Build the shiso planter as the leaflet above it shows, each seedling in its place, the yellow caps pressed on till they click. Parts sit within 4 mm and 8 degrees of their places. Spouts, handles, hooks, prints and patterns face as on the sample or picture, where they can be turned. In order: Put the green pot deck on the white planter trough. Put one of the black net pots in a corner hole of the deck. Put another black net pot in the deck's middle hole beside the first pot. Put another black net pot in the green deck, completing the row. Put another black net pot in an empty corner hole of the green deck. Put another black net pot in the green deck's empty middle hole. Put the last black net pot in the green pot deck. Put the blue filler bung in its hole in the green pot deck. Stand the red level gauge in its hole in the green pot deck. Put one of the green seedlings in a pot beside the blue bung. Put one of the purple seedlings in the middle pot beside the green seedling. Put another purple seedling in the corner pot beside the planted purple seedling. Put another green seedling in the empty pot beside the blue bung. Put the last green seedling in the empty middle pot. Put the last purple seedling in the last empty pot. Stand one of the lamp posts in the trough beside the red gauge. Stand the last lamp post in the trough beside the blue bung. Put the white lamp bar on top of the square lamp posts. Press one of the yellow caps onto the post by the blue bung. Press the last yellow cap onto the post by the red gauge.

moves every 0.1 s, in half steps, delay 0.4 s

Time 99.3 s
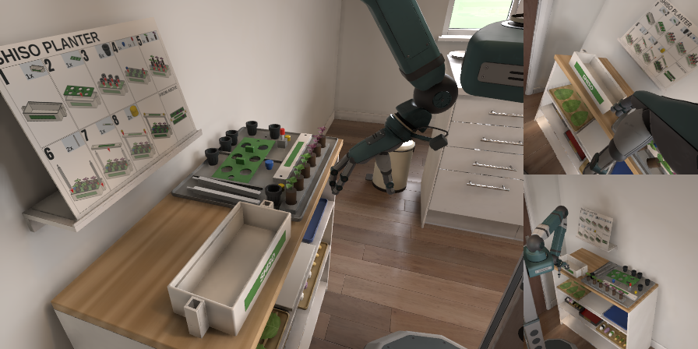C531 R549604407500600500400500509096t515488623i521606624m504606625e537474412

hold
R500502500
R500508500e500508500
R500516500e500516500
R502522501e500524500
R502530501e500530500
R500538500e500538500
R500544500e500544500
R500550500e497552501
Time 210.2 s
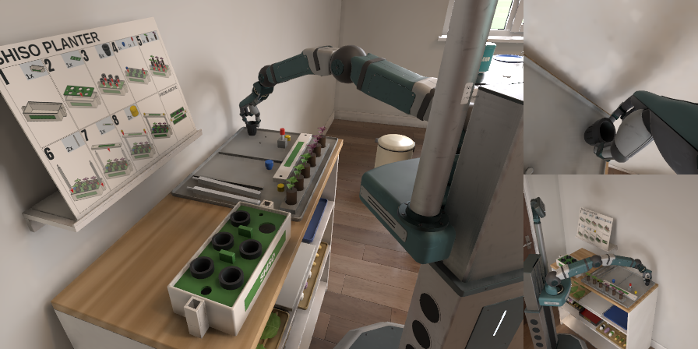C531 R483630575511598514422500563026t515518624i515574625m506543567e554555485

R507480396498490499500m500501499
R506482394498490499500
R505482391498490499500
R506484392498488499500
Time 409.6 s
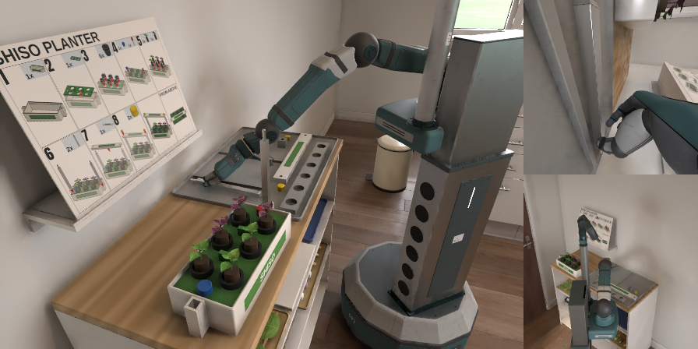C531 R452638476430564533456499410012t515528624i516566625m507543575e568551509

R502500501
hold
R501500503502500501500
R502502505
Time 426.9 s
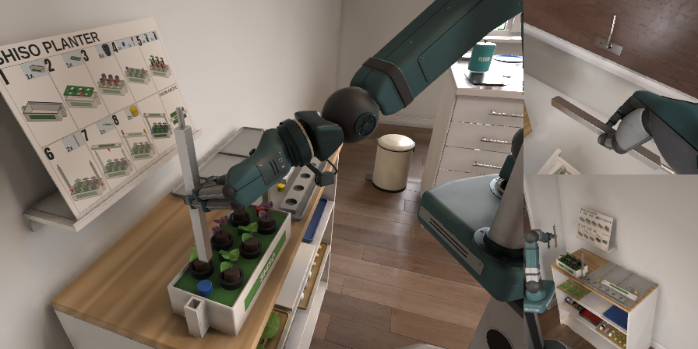C531 R472567349413537532466501406004t515533624i516560626m507544565e598499385

R488564504
R495556502
R499546502500500500500
R499536502
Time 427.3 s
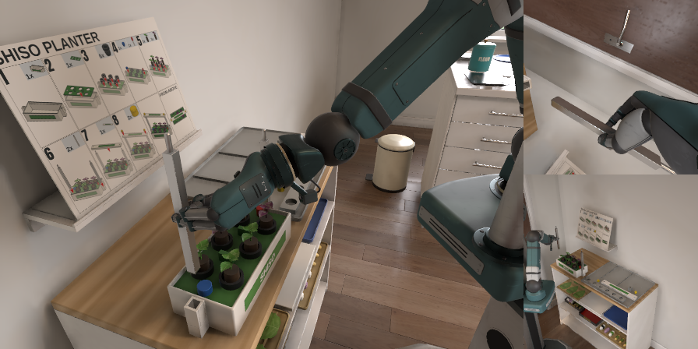C531 R467577350413535533466504406004t515533624i516560626m507544565e592503383

R500522500
R502512501
R502504501
R500502500
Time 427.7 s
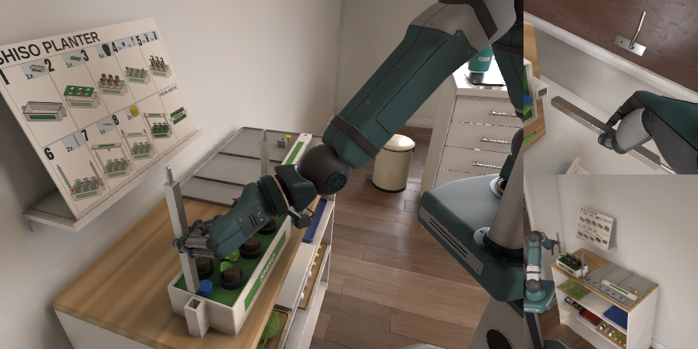C531 R465588351412534534465504406004t515533624i516560626m507544565e584507381

hold
hold
hold
R500504500
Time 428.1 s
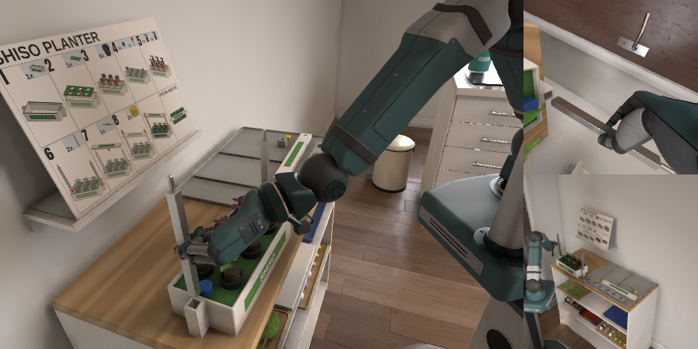C531 R465591351412534534465504406004t515533624i516560626m507544565e583509381

R498510499
R497514501498500499500
R497514501
R500510500
R500506500499500502500
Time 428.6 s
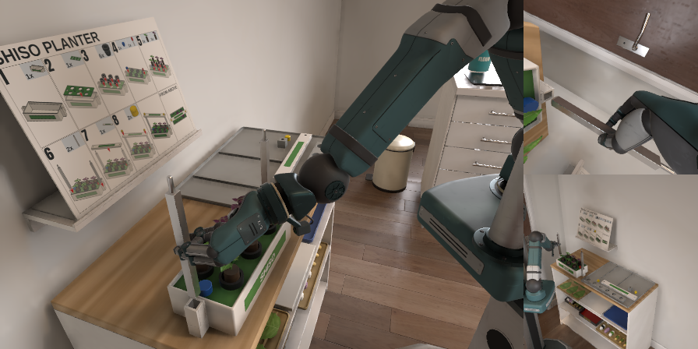C531 R465591351412534534465504406004t515533624i516560626m507544565e582509381

hold
hold
R500500500
hold
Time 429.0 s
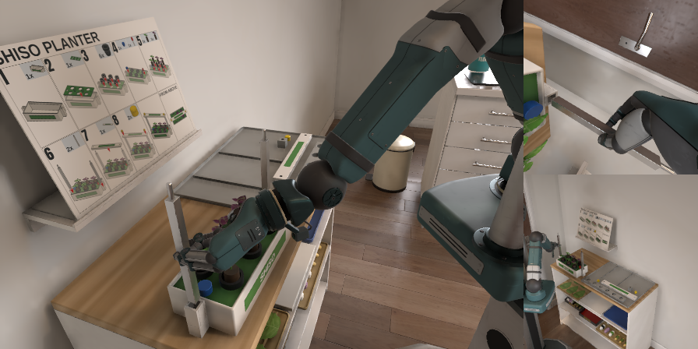C531 R465594351413535534465504406004t515533624i516560626m507544565e581511380

hold
R502504501
R502510501
R500512500
R500512500
R500510500
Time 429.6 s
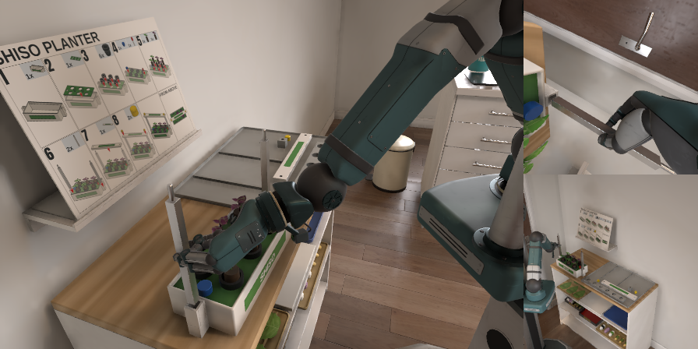C531 R464594351412534534465503406004t515533624i516560626m507544565e580511380

R502506501
R500502500
hold
hold
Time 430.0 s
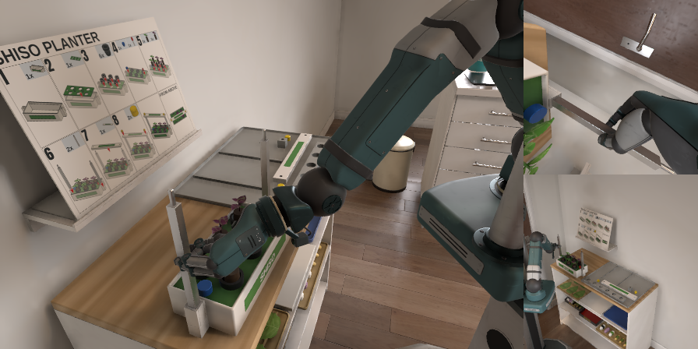C531 R465597351412534534465503406004t515533624i516560626m507544565e579512380

R503500499
hold
R500506500
R500516500
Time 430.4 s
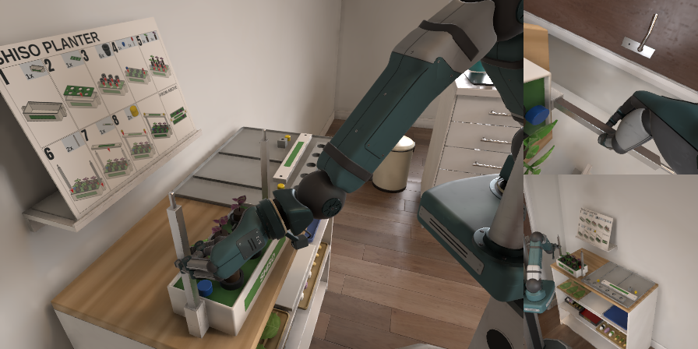C531 R464598351412534534465503406004t515533624i516560626m507544565e578512380

R502524501
R502528501
R500526500
R500524500
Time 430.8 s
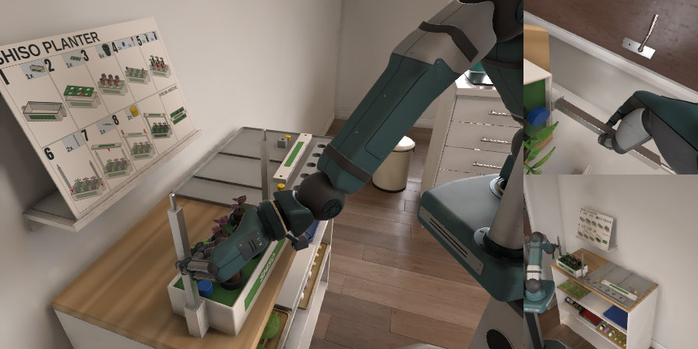C531 R465600351412534534465503406004t515533624i516560626m507544565e578513379

R502518501501500498500
R502510501
hold
R500502500
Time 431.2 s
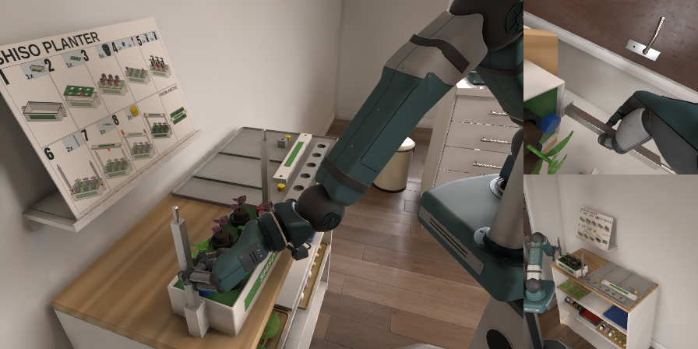C531 R465605351412534534465503406004t515533624i516560626m507544565e575516378

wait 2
Rt500505499i501494498
Rt500502500i500498500
Rt500499500i500501500
Rt500497500i499503500
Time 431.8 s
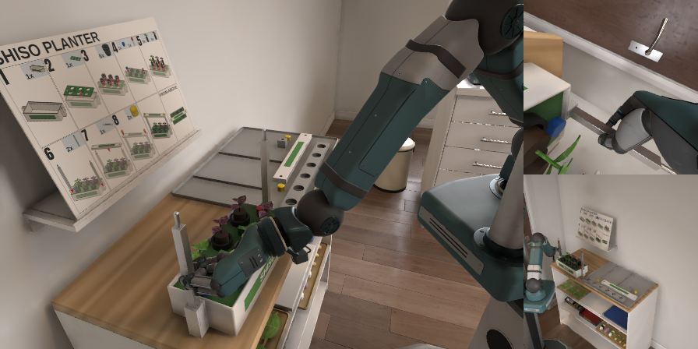C531 R465607351413535534465504406004t515533624i516560626m507544565e574517378

Rt500495500i499505500
Rt501490499i500511499m500500502
Rt501494500i500508500
Rt500497500i500504500m500499507
Rm500500506
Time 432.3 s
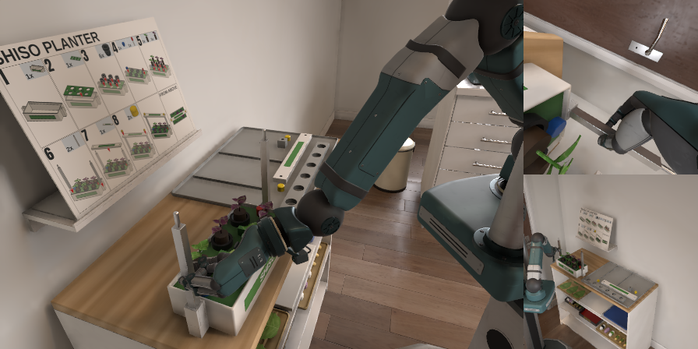C531 R465607351413535534465504406006t515531625i515561626m507544565e574517378

Rm500500503
Rm500500502
Rm500500502
hold
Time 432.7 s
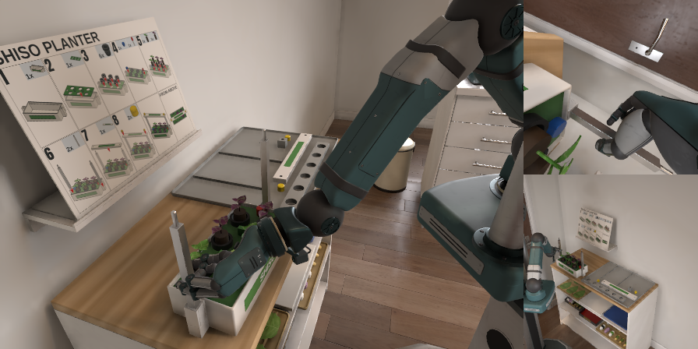C531 R465607351413535534465504406018t515524624i515570626m507544568e574517378

hold
hold
R508496496m499500501
R515492495500498500500
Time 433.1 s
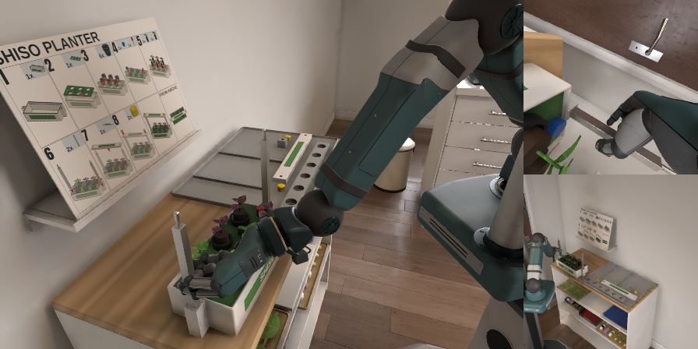C531 R465607351413535534465504406017t515524625i515570626m507543573e574517378

R527486490m500500501
R534482487499496502500
R533484486500496500500
R527486490
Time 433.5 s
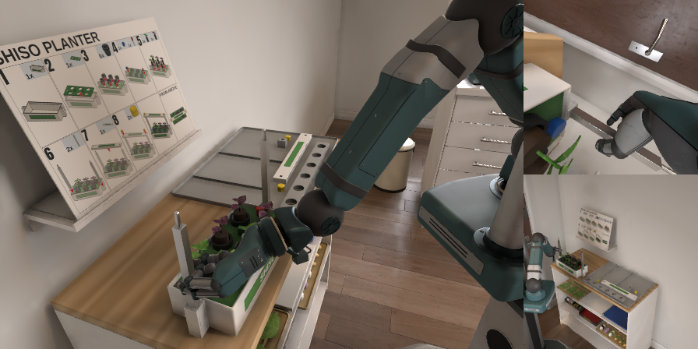C531 R465607351413535534465504406017t515524625i515570626m506543574e574516378

R517492493500498500500
R510494495
R505498498
hold
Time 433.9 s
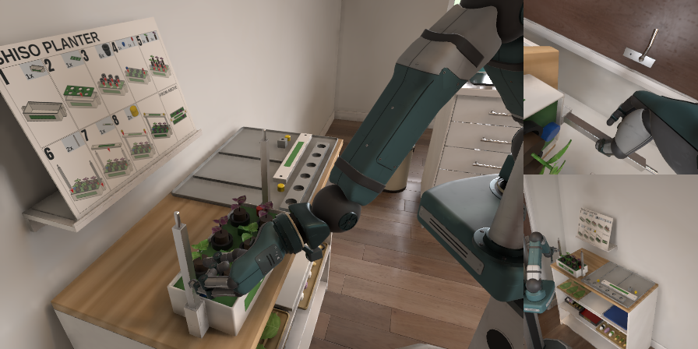C531 R472604348412535532468504405017t515524625i515570626m506543574e579512378

hold
hold
hold
Rt500496501i500506501m499500505
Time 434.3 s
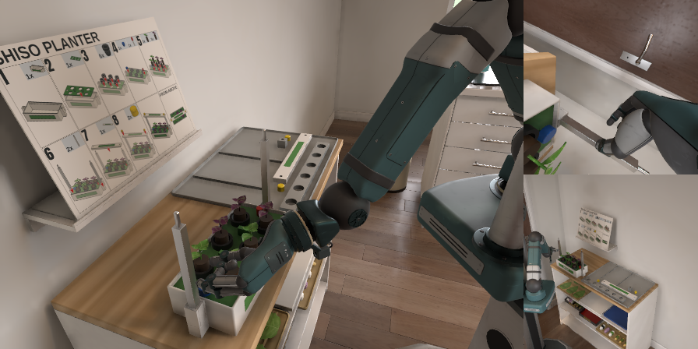C531 R474602347411535531469504405017t515524625i515570626m507543574e581511378

Rt500484502i502518502m499504522
Rt500473501i502527500m497527543
Rt501472498i504525498m497549543
Rt500478496i505518496m499558526
Rm501534508
Rm501518500
Rm500507500
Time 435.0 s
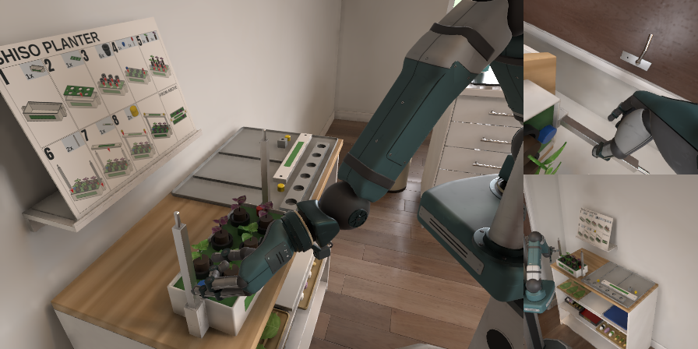C531 R474602347411535531469504405043t515510627i516587628m505548599e581511378

Rm500505500
R502500501t500510502i500498500m500493500
R506500502495502496500t500518502i500491500m500488500
R511500504490504492500m500488500
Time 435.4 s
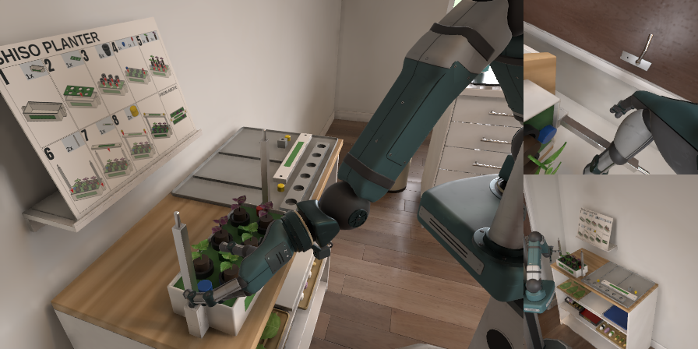C531 R474602347411535531469504405096t515489623i521601626m504601625e581511378

R523502508482508485500t500512500i500495498m500488500
R534502512472514477500t500504500i500493499m500488500
R543504517464518470500t500505500i500491500m500495500
R548506519461524467500i500495500m500495500
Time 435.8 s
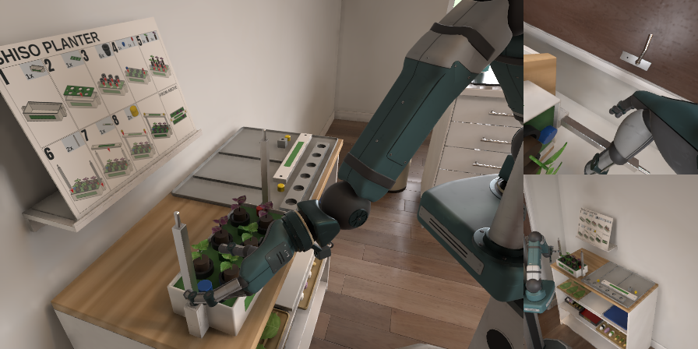C531 R475603347412536531468503405086t515496624i521597627m504599625e581511378

R550508520459526466500t500499500i500501500m500499500
R550508520459530466500t500503500i500499500m500497500
R550508520460532464500t500501500i500498500m500499500
R550510520461534465500t500502500m500499500
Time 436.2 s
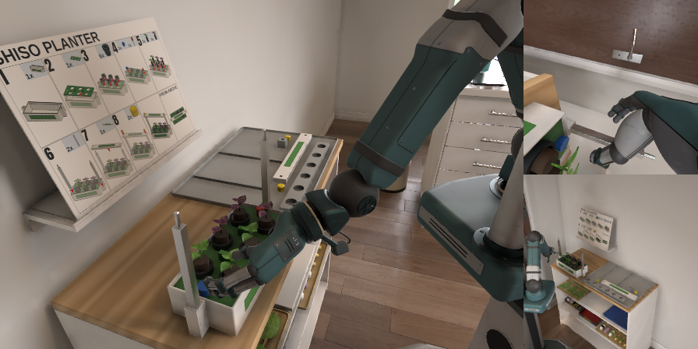C531 R482604350422556530459491409063t515508625i521586626m504585625e586507380

R551510522463536468500
R550510522462538470500t500503500i500498500m500498500
R550510522464538470500t500499500i501500500m500499500
R550512522466540469500t500503500i500497500m500499500
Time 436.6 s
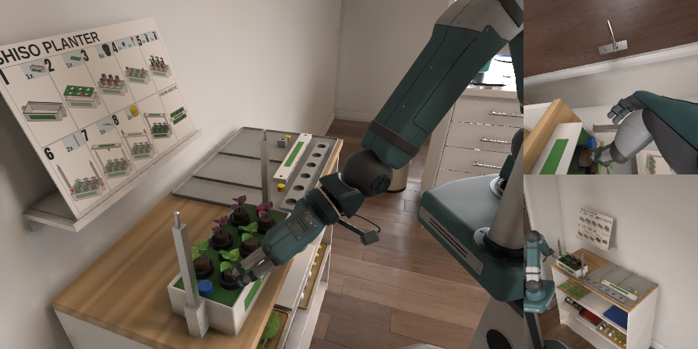C531 R494607354446581523436479426058t515510625i521584626m504583625e593502384

R545512522468540472500t500499500i500501500m500501500
R541510521471538475500i500501500
R538510518476534479500i500501500
R533508516481528483500
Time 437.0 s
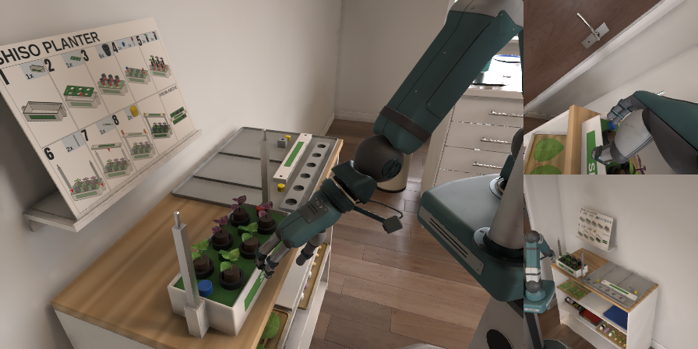C531 R506610358472596509414480453056t515512625i521583626m504582625e599498387

R527508514484524484500
R520504509489518488500
R513502507492512493500
R507502505495508496500
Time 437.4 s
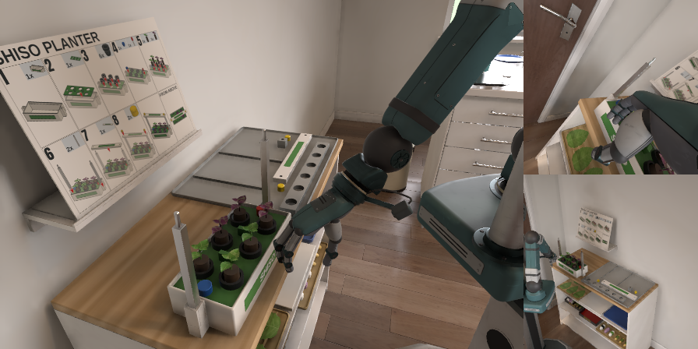C531 R516612362492599492402491482057t515511625i521583626m504583625e604497389

R506502502
hold
R500500500
hold
